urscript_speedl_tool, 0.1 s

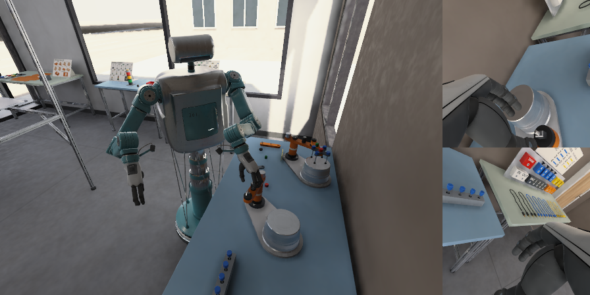R -332 599 622, 0 100 0, 26 0 -97, 59, tips 15 10 124, 21 84 125, 4 84 126. L 100 613 697, 0 100 -2, -66 2 75, 47, tips 15 -15 124, 21 -78 125, 4 -78 125. Base. Camera 852, -1 53 85, 100 3 0

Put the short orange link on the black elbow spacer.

speedl(in_tool([0.000, 0.000, 0.000, 0.00, 0.00, 0.00]), a=5) # right
rq_move(98) # right
set_thumb([0.000, 0.000, 0.000]) # right
set_index([0.000, 0.000, 0.000]) # right
set_middle([0.000, 0.000, 0.000]) # right
speedl(in_tool([0.000, 0.000, 0.000, 0.00, 0.00, 0.00]), a=5) # left
rq_move(128) # left
set_thumb([0.000, 0.000, 0.000]) # left
set_index([0.000, 0.000, 0.000]) # left
set_middle([0.000, 0.000, 0.000]) # left
set_base([-0.001, 0.000, 0.01])
